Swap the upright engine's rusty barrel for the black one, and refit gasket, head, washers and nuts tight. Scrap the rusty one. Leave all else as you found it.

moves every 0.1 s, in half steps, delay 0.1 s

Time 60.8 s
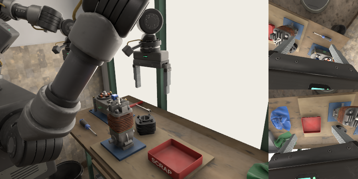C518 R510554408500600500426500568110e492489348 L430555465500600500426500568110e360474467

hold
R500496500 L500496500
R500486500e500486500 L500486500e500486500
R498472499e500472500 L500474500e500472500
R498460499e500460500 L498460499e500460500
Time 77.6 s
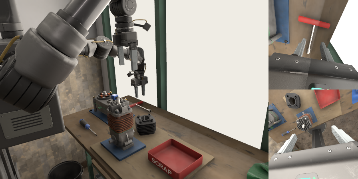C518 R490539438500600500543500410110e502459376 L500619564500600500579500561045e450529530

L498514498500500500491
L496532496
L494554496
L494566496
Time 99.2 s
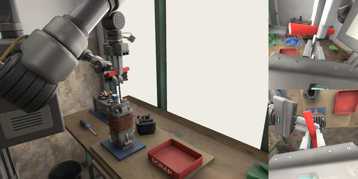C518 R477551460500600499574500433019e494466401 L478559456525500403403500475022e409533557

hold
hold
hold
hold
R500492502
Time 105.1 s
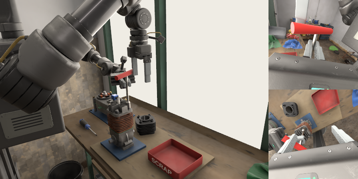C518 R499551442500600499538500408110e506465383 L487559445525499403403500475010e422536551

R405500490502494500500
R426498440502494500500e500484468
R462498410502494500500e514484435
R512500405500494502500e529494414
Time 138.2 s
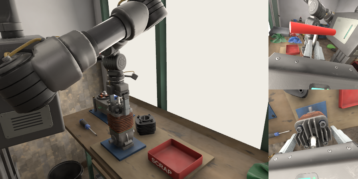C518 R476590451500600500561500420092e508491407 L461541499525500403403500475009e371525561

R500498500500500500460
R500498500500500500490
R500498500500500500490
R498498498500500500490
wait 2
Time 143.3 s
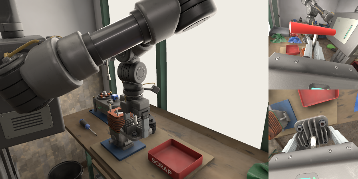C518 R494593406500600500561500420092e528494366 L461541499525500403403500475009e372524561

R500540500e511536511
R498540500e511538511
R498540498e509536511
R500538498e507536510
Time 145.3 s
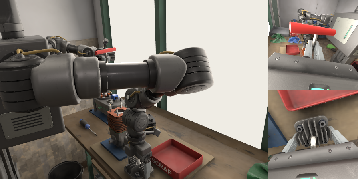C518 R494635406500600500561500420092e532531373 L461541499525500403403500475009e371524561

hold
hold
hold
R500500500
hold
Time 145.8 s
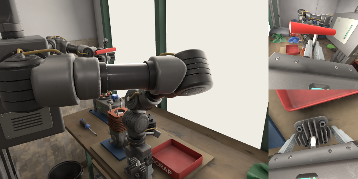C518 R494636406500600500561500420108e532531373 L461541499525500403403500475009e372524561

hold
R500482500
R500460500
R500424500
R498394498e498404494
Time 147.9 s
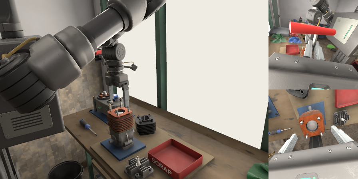C518 R476580451500600500561500421108e506483404 L461541499525500403403500475009e372524561

hold
hold
hold
R500512500
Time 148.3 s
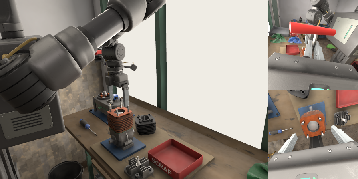C518 R476580451500600500561500421108e506483404 L461541499525500403403500475009e372524561

R500528498
R500550498
R500568498
R500576500
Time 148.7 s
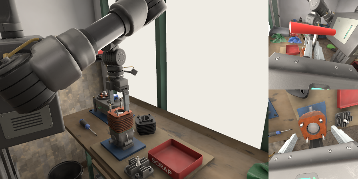C518 R476589451500600500561500421108e508490407 L461541499525500403403500475009e372524561

R500574500
R500560498
R500542498e501528512
R500522498
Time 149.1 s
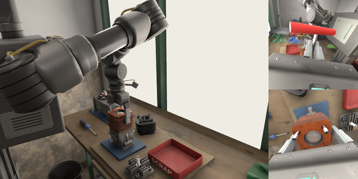C518 R476601451500600500561500421108e509499410 L461541499525500403403500475009e372524561

hold
hold
R500498500500500500460
R500500500500500500460
R500500498500500500460
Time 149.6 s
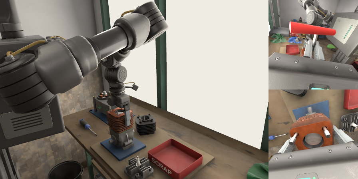C518 R476603451500600500561500421107e509500411 L461541499525500403403500475009e372524561

R500500498500500500460
R500500498500500500490
R500500498500500500490
R500500498500500500490
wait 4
R500496498
R500492498
R500488498
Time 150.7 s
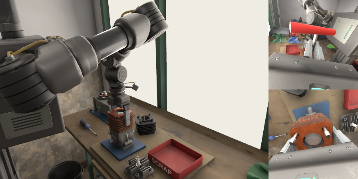C518 R476603451500600500561500421100e509500411 L461541499525500403403500475009e372524561

R500482500
R498478500
R498476500
R498476498
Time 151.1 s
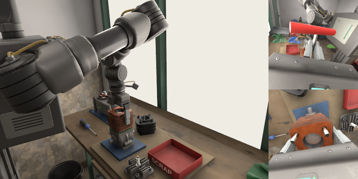C518 R476601451500600500561500421100e509499410 L461541499525500403403500475009e372524561

R498468500
R498468500
R498472500
R500480498
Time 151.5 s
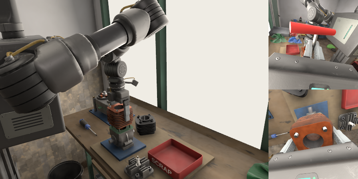C518 R476597451500600500561500421100e508496409 L461541499525500403403500475009e372524561

R500482498
hold
R498488498
hold
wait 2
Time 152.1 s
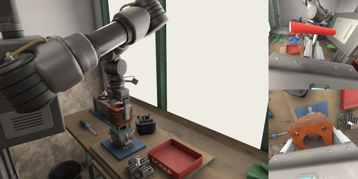C518 R476596451500600500561500421100e508495409 L461541499525500403403500475009e372524561

R498480498
R498466498
R498446500
R498430498
R498420498
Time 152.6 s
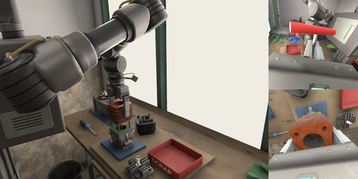C518 R476590451500600500561500421100e508489406 L461541499525500403403500475009e372524561

R498418498e486444475
R498418498e484444475
R500418498e484446473
R508424494e488452469
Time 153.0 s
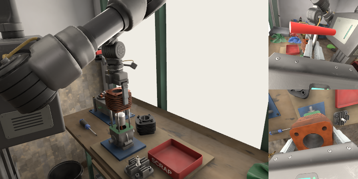C518 R476577451500600500561500421100e506481403 L461541499525500403403500475009e372524561

R521436487e498460462
R550458471e517476449
R575478455e530488436
R589492446e538498430
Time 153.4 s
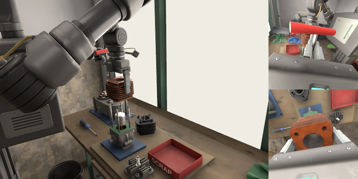C518 R483565447500600500561500421100e508474391 L460541499525500403403500475009e372524561

R591492446e536502430
R587490446e530500430
R585490449e524500432
R583488449e520500437
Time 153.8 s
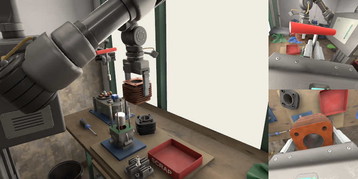C518 R501565436500600500561500421100e515475377 L461541499525500403403500475009e372524561

R585490449e518502439
R585494449500502500500e517502445
R581500451e515506453
R567510458e516514463
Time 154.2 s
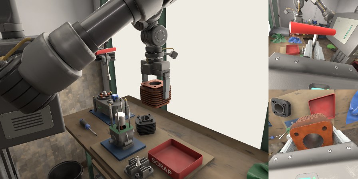C518 R519566426500600500561500421100e520477366 L461541499525500403403500475009e372524561

R554524467e516522475
R539540476e517530487
R527554484e520536495
R513572489e522546505
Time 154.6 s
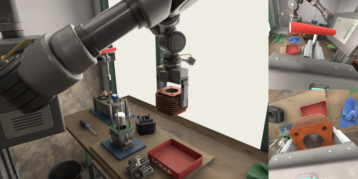C518 R530574419500600500561500421100e524483362 L461541499525500403403500475009e372524561

R506582496e523554513
R498588498e521560517
R496590500e519562521
R494590500e517564521
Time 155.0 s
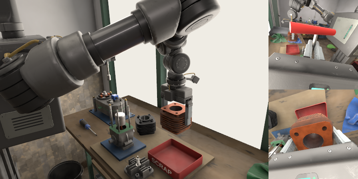C518 R532593419500600500561500421100e529496365 L461541499525500403403500475009e372524561

R494590500e515566519
R494590500e511566521
R496588500e509568519
R496576502e509570509
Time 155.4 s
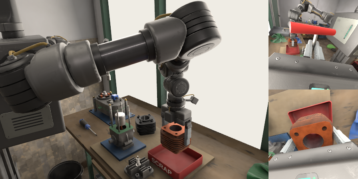C518 R532614418500600500561500421100e532511368 L461541499525500403403500475009e372524561

R496558500
R494534500
R496522500500500500510
R496508500
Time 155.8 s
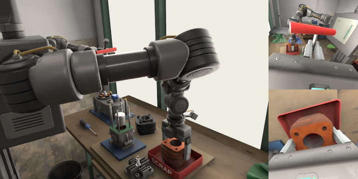C518 R532627418500600500561500421100e532520370 L461541499525500403403500475009e372524561

hold
hold
R500502500500500500500
hold
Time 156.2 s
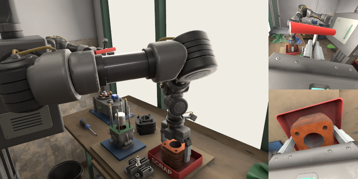C518 R532627419500600500561500421110e532521370 L461541499525500403403500475009e371524561

hold
hold
hold
hold
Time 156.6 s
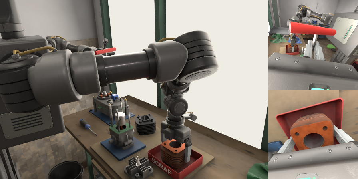C518 R532627419500600500561500421110e532521370 L461541499525500403403500475009e372524561

R500486498
R500468498
R500434500
R498410502
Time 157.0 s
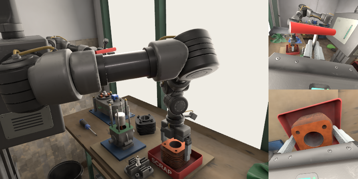C518 R532623419500600500561500421110e532516368 L461541499525500403403500475009e372524561

R493402512500502500500
R486412529500506500500
R474446562500514500500
R462478595500522500500e477492588
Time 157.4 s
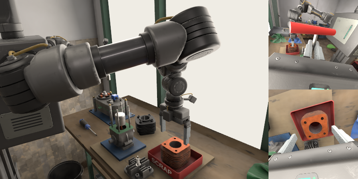C518 R530605423500600500558500419110e530505371 L461541499525500403403500475009e372524561

R453498613498524500500e469504610
R451502615498524500500
R449502615500524500500
R451500613502526500500
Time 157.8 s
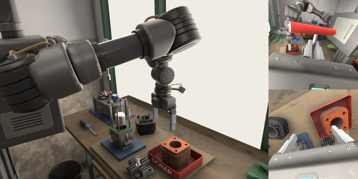C518 R521604445500600499544499410110e523508393 L461541499525500403403500475009e372524561

R453498611502526500500
R453498611500524500500
R451500613500524500500
R453506607500524500500
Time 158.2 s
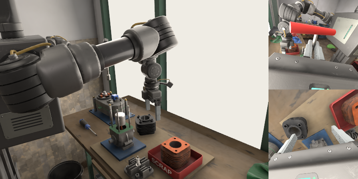C518 R511604468500600499527499404110e509512414 L461541499525500403403500475009e372524561

R467526576502516498500
R483546541502508498500
R497538512502504500500
hold
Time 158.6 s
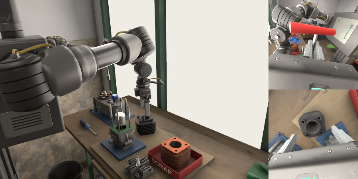C518 R505610482500600499517499401110e499520425 L460541499525500403403500475009e371524561

R504500498
hold
hold
R498508500
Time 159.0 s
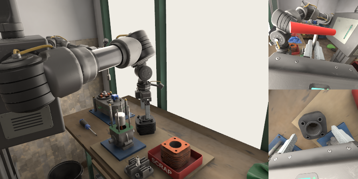C518 R505611482500600500517500401110e500520424 L461541499525500403403500475009e372524561

R498520498
R498538498
R500552500
R500562500
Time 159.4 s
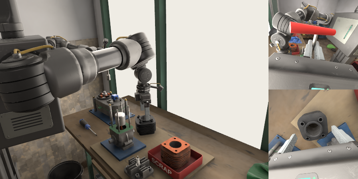C518 R505616482500600500517500401110e499525425 L461541499525500403403500475009e372524561

R500562500
R500548498
R500530498
R500514500
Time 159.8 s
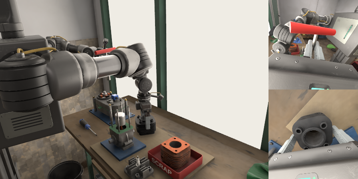C518 R505626482500600500517500401110e497531426 L461541499525500403403500475009e372524561

hold
hold
R500498498500500500460
R500498498500500500460
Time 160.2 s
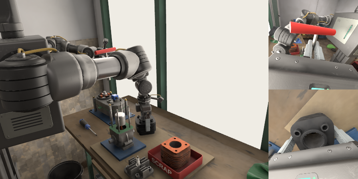C518 R505628482500600500517500401110e497533427 L461541499525500403403500475009e372524561

R500500498500500500460
R500500502500500500460
R500500502500500500490
R500500502502500500490
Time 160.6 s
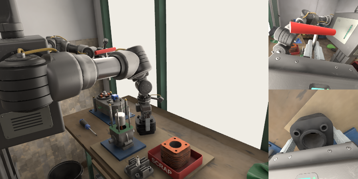C518 R505628482500600500517500401100e497533427 L461541499525500403403500475009e372524561

R500500502500500500490
hold
hold
hold
hold
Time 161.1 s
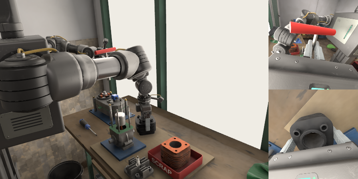C518 R505628482500600500517500401100e497533427 L461541499525500403403500475009e372524561

hold
R500482500
R500460500
R502420502e514434493
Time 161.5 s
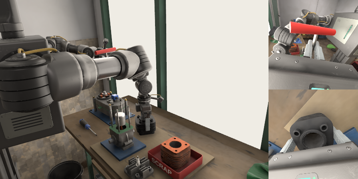C518 R505626482499600499517499401100e498531426 L461542499525500403403500475009e371524561

R500386500
R498358496
R496352498
R498356498
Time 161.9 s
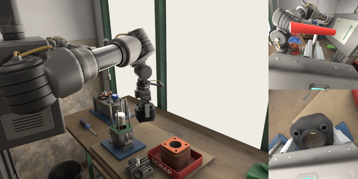C518 R505606482500600499517500401100e499518424 L461541499525500403403500475009e371525561

R498364498e489404487
R496368496502498500500e487402483
R489378487502494498500e485402477
R470404466500486498500e496412462
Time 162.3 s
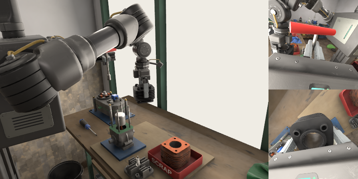C518 R504578482500600500519500402100e497495420 L461542499525500403403500475009e372524561

R450432443500478500500e515426447
R429462422500468502500e532446438
R420480411500462502500e536460436
R414488405500458500500e531468444
